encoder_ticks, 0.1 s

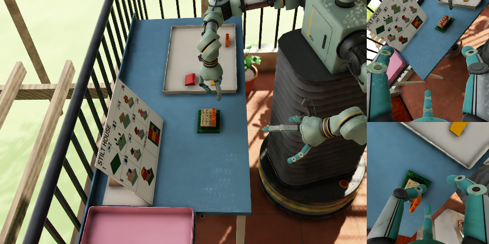R joints 79 23 -81 94 -138 117 49, 506 -75 110, -1 1 -100, -95 30 1, 62, tips 0 -12 147, 46 26 147, -45 26 147. L joints -10 67 42 129 -108 95 -131, 386 366 279, 57 -51 -64, -68 -73 -2, 142, tips 0 82 147, 71 -41 147, -71 -41 147. Torso joints 303. Base. Camera 805 1111 1332, -9 -65 -76, -97 23 -9
2950,2305,1125,3118,477,3376,2604,62,0,-12,147,46,26,147,-45,26,147,1933,2808,2532,3511,822,3124,553,142,0,82,147,71,-41,147,-71,-41,147,303,0,0,2048

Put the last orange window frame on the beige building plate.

2931,2430,1142,3241,477,3390,2597,62,0,-12,147,46,26,147,-45,26,147,1932,2807,2532,3510,822,3124,552,142,0,82,147,71,-41,147,-71,-41,147,303,0,0,2048
